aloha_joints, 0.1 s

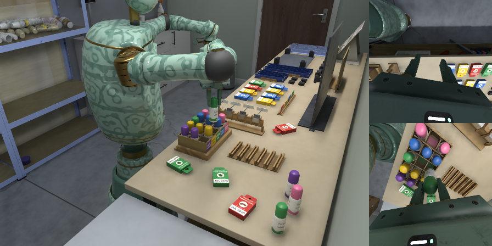R joints 109 37 -100 127 -114 98 -41, 358 -123 203, 1 0 -100, 99 17 1, 31. L joints 109 72 -104 116 125 -105 27, 409 359 190, 1 2 -100, 76 65 2, 50. Torso joints 355. Base. Camera 168 -1192 697, 6 88 -48, 100 -7 -2
[1.900, 1.262, -1.818, 2.025, 2.179, -1.840, 0.476, 0.45, 1.900, 0.653, -1.750, 2.213, -1.984, 1.714, -0.724, 0.28, 0.355, 0.000, 0.000, 0.000]

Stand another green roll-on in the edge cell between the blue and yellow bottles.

[1.901, 1.263, -1.818, 2.027, 2.179, -1.841, 0.478, 0.45, 1.831, 0.642, -1.795, 2.212, -2.059, 1.660, -0.683, 0.23, 0.355, 0.000, 0.000, 0.000]
